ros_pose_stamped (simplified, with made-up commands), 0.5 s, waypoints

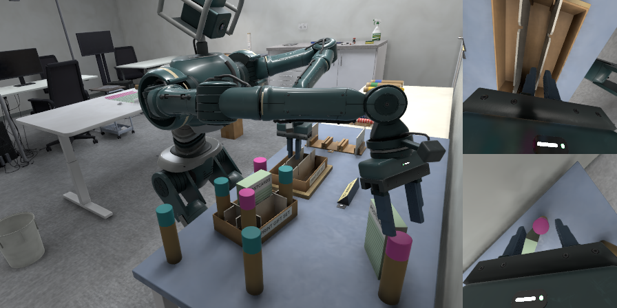R 692 -292 187, 29 -17 -94, -50 -87 0, 59. L 319 93 80, 0 0 -100, -100 -1 0, 16. Base. Camera 708 -789 527, -55 73 -41, 82 57 -8
right_pose: {position: {x: 0.6923, y: -0.2920, z: 0.1867}, orientation: {x: 0.952, y: -0.254, z: 0.166, w: 0.043}}
right_gripper: {position: 0.0595}
left_pose: {position: {x: 0.3186, y: 0.0933, z: 0.0802}, orientation: {x: 0.710, y: -0.705, z: -0.001, w: 0.001}}
left_gripper: {position: 0.0159}
base: {forward: 0.0000, left: 0.0000, turn_left: 0.000}

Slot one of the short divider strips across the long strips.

left_pose: {position: {x: 0.3177, y: 0.0950, z: 0.1170}, orientation: {x: 0.804, y: -0.595, z: -0.001, w: -0.002}}
left_gripper: {position: 0.0220}
base: {forward: -0.0001, left: 0.0000, turn_left: 0.000}
